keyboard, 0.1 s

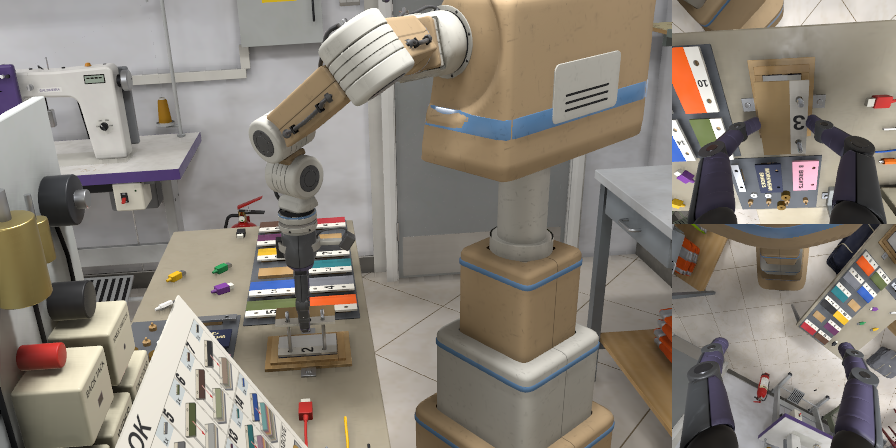R 154 96 1488, 0 100 0, -79 0 -61, 126, tips 0 -74 146, 0 74 147. L -81 547 970, 0 100 0, 3 0 -100, 50, tips 0 33 146, 0 -34 146. Base. Camera 623, -2 38 93, 100 6 0

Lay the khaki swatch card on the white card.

L> a1 f11 x15
